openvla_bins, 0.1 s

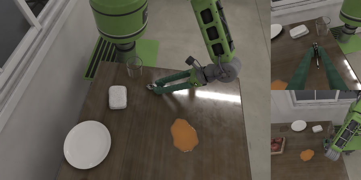R 116 -17 829, -64 18 75, 30 -84 46, 18. Camera 742, -5 -49 -87

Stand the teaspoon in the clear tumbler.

128 128 128 128 128 128 0
